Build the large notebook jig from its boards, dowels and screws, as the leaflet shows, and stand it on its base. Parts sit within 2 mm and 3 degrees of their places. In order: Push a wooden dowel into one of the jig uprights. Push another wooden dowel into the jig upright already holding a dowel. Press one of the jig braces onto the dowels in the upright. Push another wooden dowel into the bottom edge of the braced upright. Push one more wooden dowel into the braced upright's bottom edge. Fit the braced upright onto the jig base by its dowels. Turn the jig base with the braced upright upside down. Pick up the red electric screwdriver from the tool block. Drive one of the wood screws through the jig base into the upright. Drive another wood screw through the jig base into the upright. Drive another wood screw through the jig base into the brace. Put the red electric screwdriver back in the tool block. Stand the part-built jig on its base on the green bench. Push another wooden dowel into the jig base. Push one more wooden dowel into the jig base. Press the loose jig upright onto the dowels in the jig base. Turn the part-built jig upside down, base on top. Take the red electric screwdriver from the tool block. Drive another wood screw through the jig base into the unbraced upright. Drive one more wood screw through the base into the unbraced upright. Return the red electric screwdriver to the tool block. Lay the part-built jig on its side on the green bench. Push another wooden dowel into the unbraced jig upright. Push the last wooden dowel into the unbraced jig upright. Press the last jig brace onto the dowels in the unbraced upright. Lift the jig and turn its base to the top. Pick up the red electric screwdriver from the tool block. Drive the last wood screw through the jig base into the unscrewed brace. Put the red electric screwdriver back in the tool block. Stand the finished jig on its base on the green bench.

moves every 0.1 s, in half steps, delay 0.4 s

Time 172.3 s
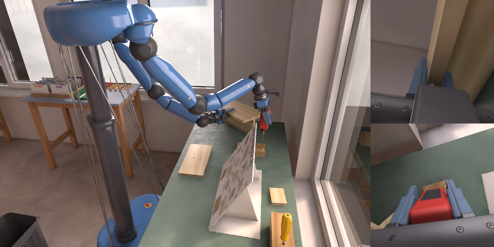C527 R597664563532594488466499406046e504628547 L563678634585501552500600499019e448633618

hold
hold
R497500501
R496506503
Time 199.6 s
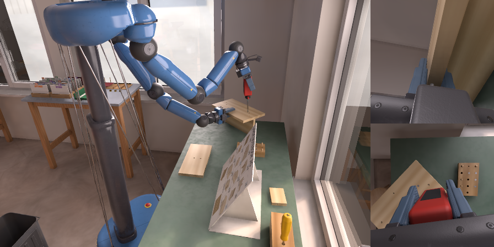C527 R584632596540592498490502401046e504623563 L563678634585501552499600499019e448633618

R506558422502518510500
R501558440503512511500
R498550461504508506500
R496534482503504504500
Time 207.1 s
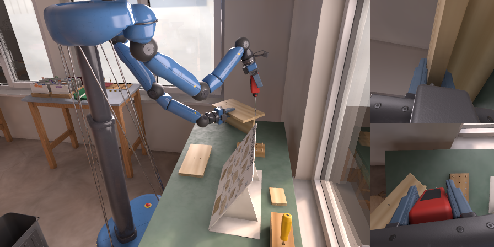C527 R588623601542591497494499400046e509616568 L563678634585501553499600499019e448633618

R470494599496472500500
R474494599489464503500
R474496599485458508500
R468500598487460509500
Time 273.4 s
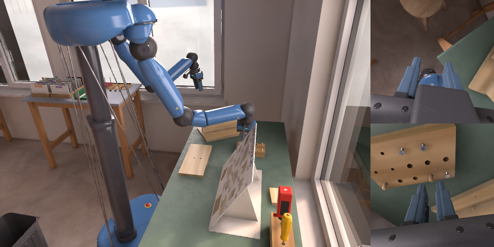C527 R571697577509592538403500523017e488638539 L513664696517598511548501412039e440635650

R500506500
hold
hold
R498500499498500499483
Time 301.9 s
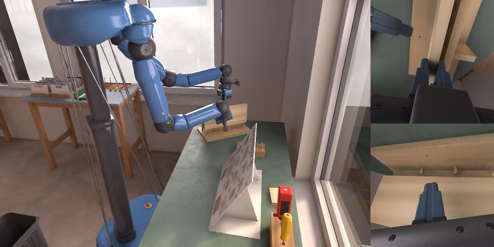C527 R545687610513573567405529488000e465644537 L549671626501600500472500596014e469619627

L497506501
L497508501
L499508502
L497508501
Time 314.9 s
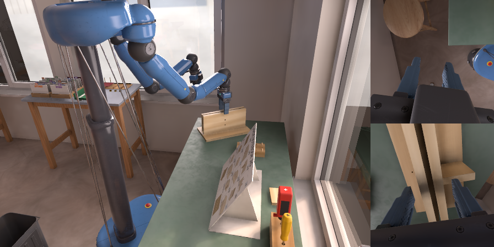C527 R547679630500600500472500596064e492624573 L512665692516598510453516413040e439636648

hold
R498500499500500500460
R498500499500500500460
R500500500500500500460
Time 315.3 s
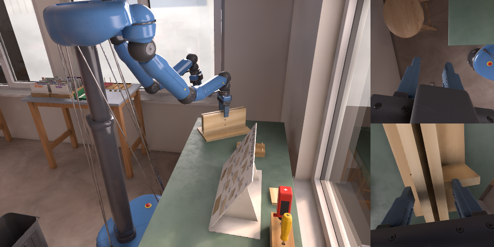C527 R547682630500600500472500596064e492624573 L512665692516598510453516413040e439636648

hold
R500498500500500500460
R500498500500500500460
R500500500500500500463
hold
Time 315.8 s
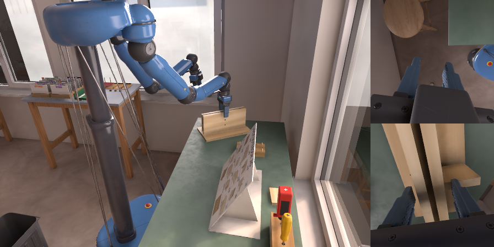C527 R547682630500600500472500596047e492624573 L512665692516598510453516413040e439636648

hold
hold
hold
hold
hold
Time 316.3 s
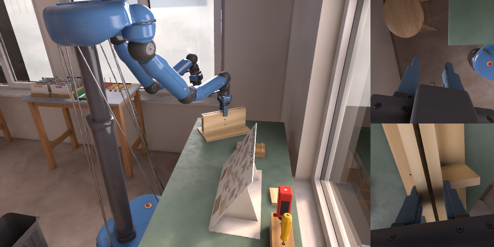C527 R547682631500600500472500596036e492624573 L512665692516598509453516413040e439636648

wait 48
R499494497
R499486497
R500472500
R501454503502504501500
R500446504499514502500
R495448504496524503500
R494452508493540505500
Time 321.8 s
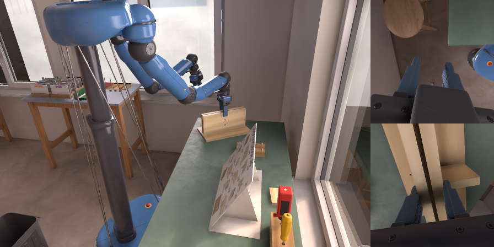C527 R547682630499600499472500596036e492624572 L513665692516598509453516413040e439636648

R492456512491554509500
R494462512489560512500
R494470512489560512500
R492478512489562512500
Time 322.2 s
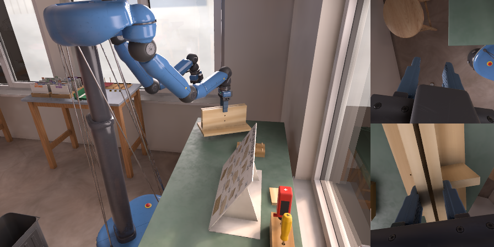C527 R547673631496600498487502599036e494621575 L513665692516598509453516413040e439636648

R491482513489564512500
R491486513487562512500
R491488513486562513500
R490490515488562514500
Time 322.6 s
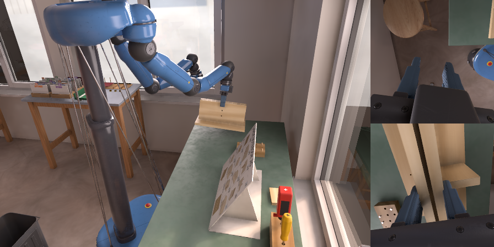C527 R546667634484599493533512594036e500613580 L513665692516598509453516413040e439636648

R492490516488562514500 L498498499498500499500
R493490514488562514500 L496500494495494497500
R493488514488564514500 L496502487488488496500
R492488516488564514500 L492506476480478494500
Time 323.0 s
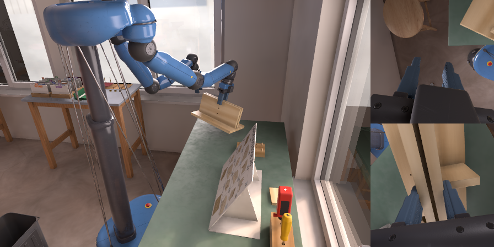C527 R544666637471596495573525564036e504606583 L513665692516598509453516413040e439636648

R492488516488562514500 L492510467471468492500
R495490515488558514500 L490514461463462488500
R494492512489550512500 L491514460459458488500
R495490509493536510500 L493512456459456488500
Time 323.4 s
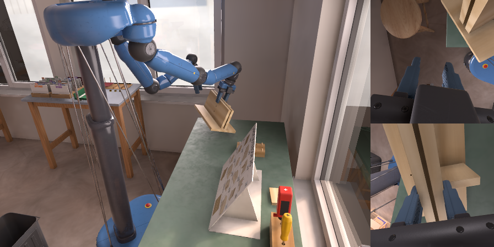C527 R542666641461592504591537518036e507603583 L512666690518598504460511409040e438636648

R496490503496522507500 L493512456459454488500
R497490501500510504500 L492512458457454487500
L492510458457456487500
L494510459457456487500
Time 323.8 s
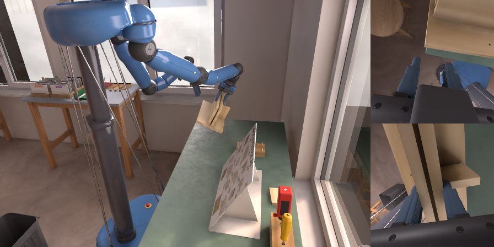C527 R542666645458590514586544476036e508603582 L511669682528595483489486402040e432639647

L493510461457456487500
L492510462457454487500
L494510463459454488500
L494510463459456488500
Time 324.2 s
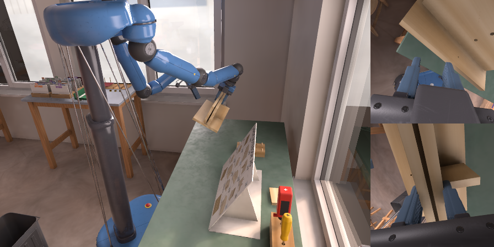C527 R541666645458589516584545469036e507604582 L510672673545583467519455413040e422643642

L493508465460456486500
L494508468463460488500
L496506473467466490500
L496504482475474492500
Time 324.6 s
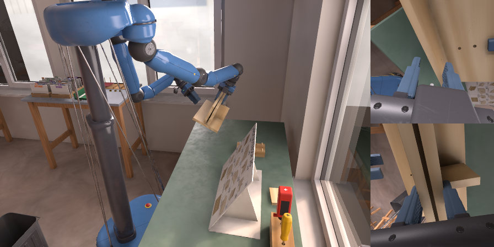C527 R541666645458589516584545469036e507604582 L509675665565566462540428443040e410645632

L495504488487484495500
L496502494495492497500
hold
hold
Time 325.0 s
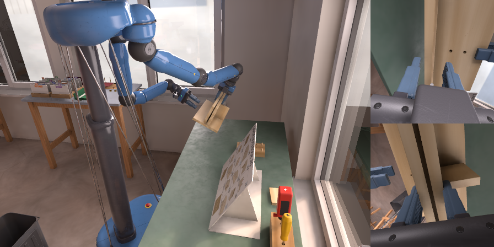C527 R541666645458589516584545469036e507604582 L509677658580550467545413478040e401645624

hold
hold
hold
hold
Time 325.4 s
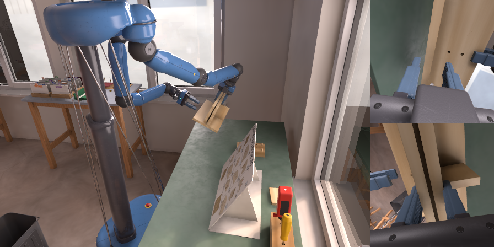C527 R541666645458589516584545469036e507604582 L508677658583547470544412484040e399645623

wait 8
L502500496
L506506492499500497500
L513514488497500496500
L521518486497500496500
L526520484497500496500
L531520482
L533520483
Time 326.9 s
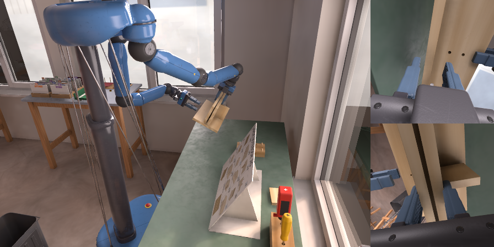C527 R541666645458589516584545469036e507604582 L510679656584546470543411485040e400645623

L532518485501498498500
L529514488
L525510490500500500500
L517506493
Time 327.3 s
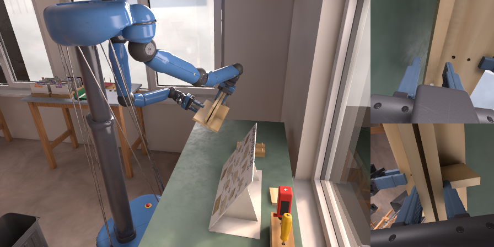C527 R541666645458589516584545469036e507604582 L518684653584544469542410486040e403645626

L508504493
L502502496
hold
L498496499
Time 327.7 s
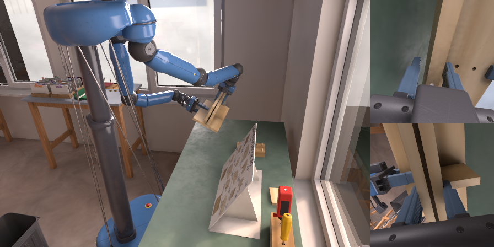C527 R541666645458589516584545469036e507604582 L524687651585544469541410486040e406645628

L498496499500500500460
hold
hold
hold
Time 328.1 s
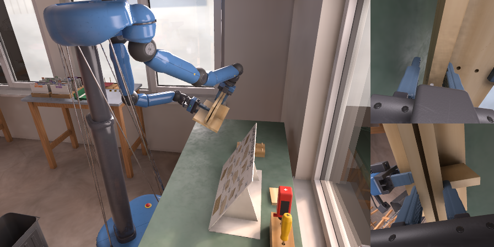C527 R541666645458589516584545469036e507604582 L524688651585544469541410486040e407645629

hold
hold
hold
hold
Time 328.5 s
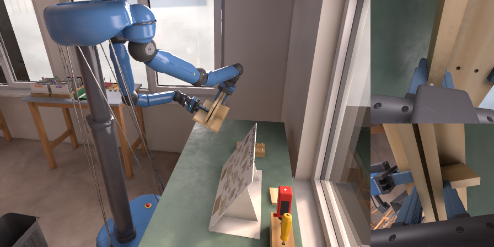C527 R541666645458589516584545469036e507604582 L524688651584544469542410486019e407645629

hold
hold
hold
R498498499500500500500
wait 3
R498498499
hold
hold
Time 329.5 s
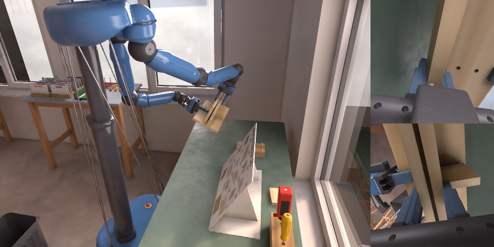C527 R541667645458589515584545469036e508604582 L524688651584544469542410486019e407645629

hold
hold
R498498499500500500500
hold
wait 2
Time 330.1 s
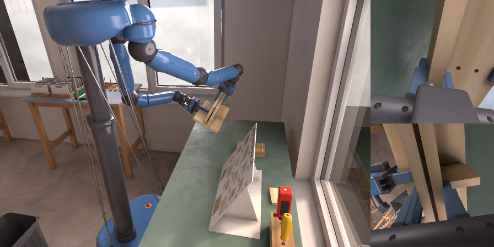C527 R541667645457589516584545469036e508603582 L524688651584544469542410486019e407645629

R496496498501500498523
hold
hold
hold
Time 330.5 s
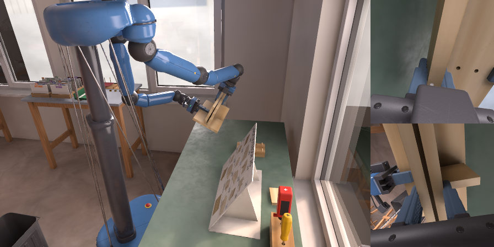C527 R542667645457589516584546470036e508603582 L524688651584545469542410486019e407645629

hold
hold
hold
hold
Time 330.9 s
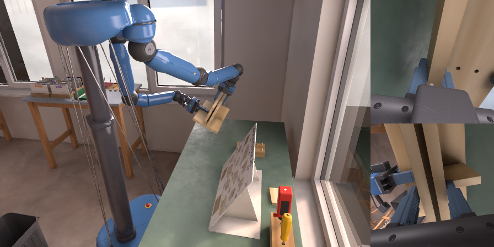C527 R541667645457589516584546470059e508604582 L524689651583547470544411486019e407645629

hold
hold
R496498498499502502500
R496496498501502503500
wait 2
R502484496
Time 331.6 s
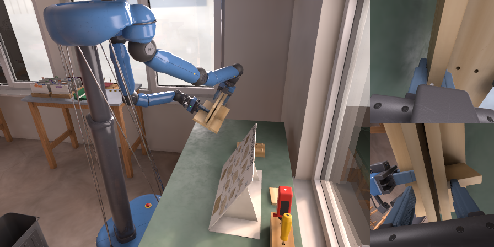C527 R541667645457589516584546469059e508603582 L524689651583546470544411486019e407645629

R508468493
R515456492
R522452489500498500517
R532452476504494497500
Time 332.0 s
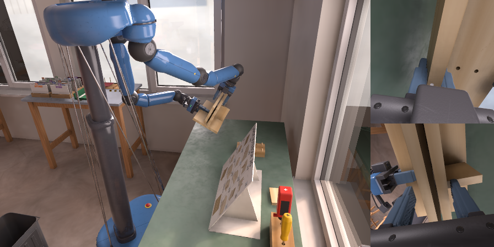C527 R541666645456588516583547469059e508604582 L524689651583546470544411486019e407645629

R544456462508488493500 L499490497
R558470444513480488500 L500486496501506498500
R566482428519472485500 L500478496505514507500
R568492416521466481500 L502468492509522518500
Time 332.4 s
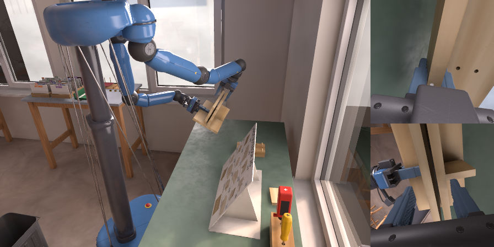C527 R546657643457589516583546470059e511601581 L524688651583546470544411486019e407645629

R569498409520462479500 L504460488514530525500
R565502403518460478500 L506448488520538531500
R560504400518458478500 L508446488526542533500
R552506398516456477500 L514452489529544531500
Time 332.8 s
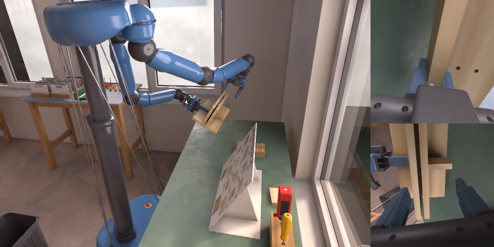C527 R560651630462590520591540491076e516603572 L524687650577554465549416479019e411645631

R549508395515454474500 L521460486531544527500
R546508393514452473500 L529462483534544526500
R539508392511452474500 L531468482537544524500
R535508388509452473500 L534472481539542520500
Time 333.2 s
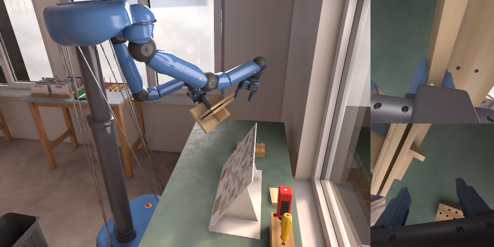C527 R574652609471593523594523525076e519607560 L526678648546579459560439448019e430641639

R531508386507450472500 L536476482540540518500
R526506388502450474500 L536476482544538516500
R524502387499450475500 L533476483546536512500
R519500384495450475500 L532478485547536508500
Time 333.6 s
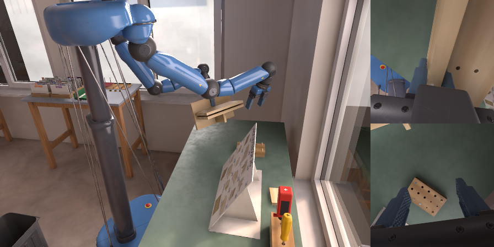C527 R585655585481595524581501559076e519612548 L533673645513596477546474415019e451632638

R515496382492452476500 L531478487551536506500
R513492383489454478500 L526478489551536501500
R509488381483454480500 L526480489551536497500
R506484382480454483500 L525482490552536495500
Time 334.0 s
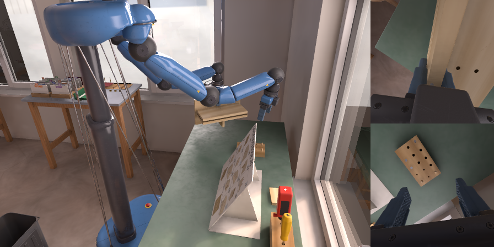C527 R592656559492598521552486584076e518616537 L541670642497599513519514403019e464623629

R502482382477456488500 L525484490551536492500
R500478381475458492500 L524488492549538487500
R496476381474460494500 L524490492549540483500
R491476381472462497500 L522494491548540480500
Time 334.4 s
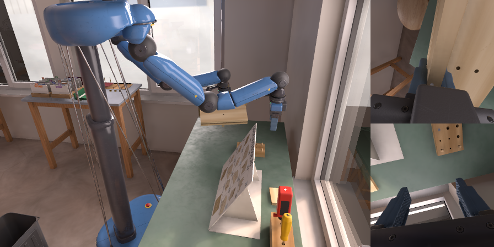C527 R595655533502599510517490598076e516618528 L548667640506585553492553416019e464622618

R488476382472462502500 L523500489546542476500
R487476381474462507500 L521506490542544474500
R481478383476462508500 L521512490539546473500
R477480383477462511500 L519516489532546472500
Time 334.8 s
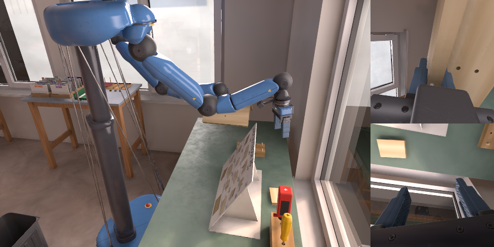C527 R595650506508599493485508598076e515618520 L554666638533557575478582448019e456628614

R474482384479462514500 L514520489527544473500
R471486384484462519500 L509522491521534477500
R466492386487462520500 L505524494515524483500
R463496387492460521500 L502520496509514491500
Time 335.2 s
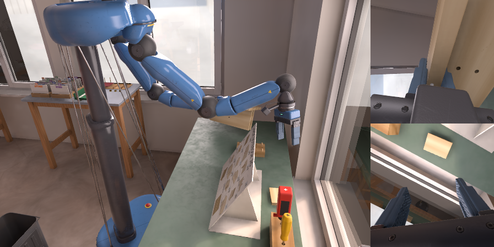C527 R592646480508597476456525587076e515617512 L560669636568524570484597482019e444635616

R461498388495460522500 L496514498503504495500
R455502390497460523500 L496506500
R453504395499458524500 L496500500505500494500
R452506404502460523500
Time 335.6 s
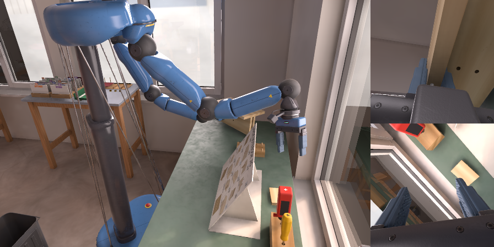C527 R586644454503594467430525566076e515613502 L563676634585505552495600498019e443636619

R458506416504466522500
R470506440503476515500
R481502463502484510500
R489500486500492504500
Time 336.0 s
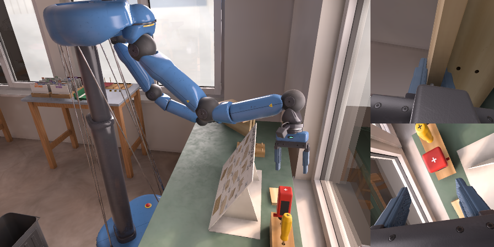C527 R577645430496594466409511541076e513608490 L563678633586503552497600498019e445635618

R496498495
hold
hold
hold
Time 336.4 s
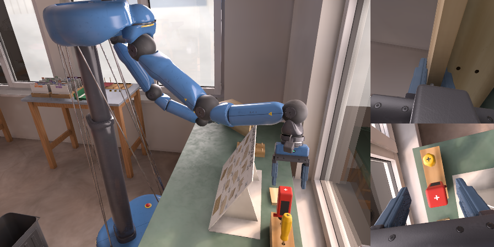C527 R571646418491594467403500525076e513604485 L563678633586503552497600498019e445635618

hold
R501498503
hold
R501498503
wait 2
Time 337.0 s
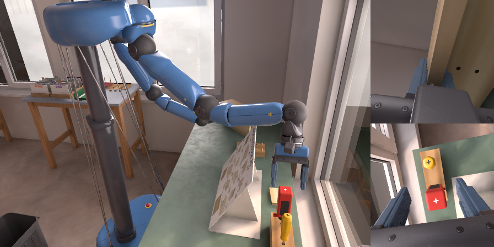C527 R571646418491594467403500525076e513604485 L563678633586503552497600498019e445635618

hold
R498506499
R499514502500498500500
R499522502499498497500
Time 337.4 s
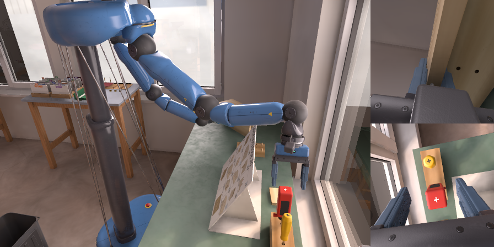C527 R571646418491594467403500525076e513604485 L563678633586503552497600498019e445635618

R499528502
R497532501
R499530502
R499528502
R499528502
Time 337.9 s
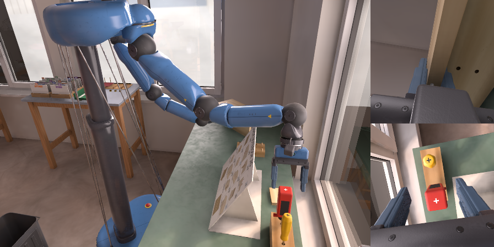C527 R571650419493594467403501524076e512606486 L563678633586503552497600498019e445635618

R500528500
R500528500
R498528499
R497528501
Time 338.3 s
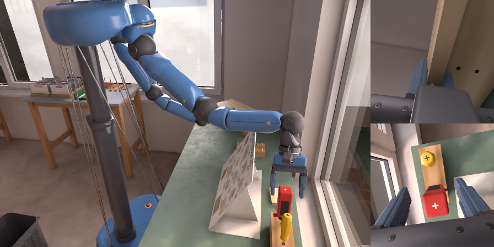C527 R571657419493594467403501524076e511607486 L563678633586503552497600498019e445635618

R499528502
R499528502
R500526500
R500524500
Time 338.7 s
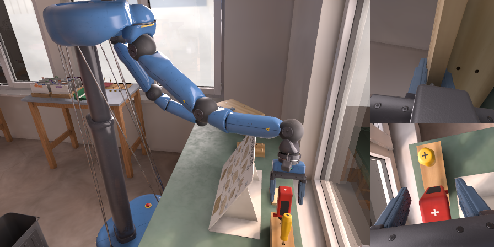C527 R571664419493594467403501524076e511607486 L563678633586503551497600498019e445635618

R500518500
R497512501
R498506499
hold
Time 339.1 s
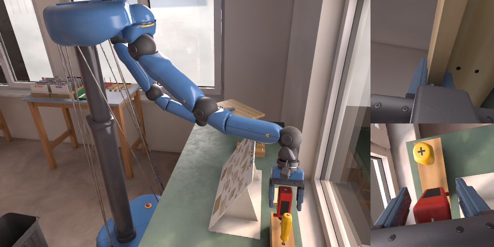C527 R571670419493594467403501524076e512606486 L563678633586503551497600498019e445635618

hold
R499498502500498500460
R499498502500498500460
R499498502500500500460
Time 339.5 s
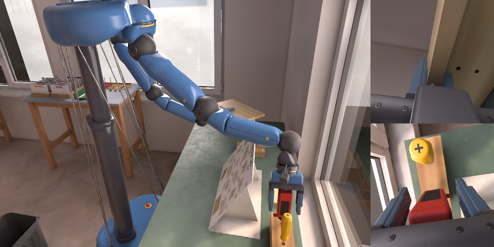C527 R571673419493594467403501524076e512605485 L563678633586503551497600498019e445635618

hold
R500498500500500500460
R500498500500500500460
R498498499500500500490
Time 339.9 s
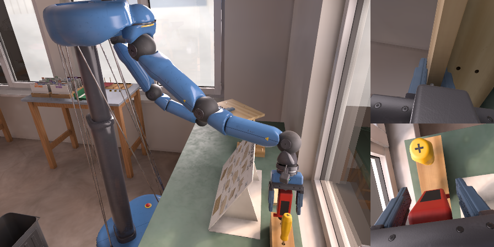C527 R571673419493594466403501523071e512606486 L563678633586503551497600498019e445635618

R498498499499500497490
R498498499498500499490
R500498500500500500500
hold
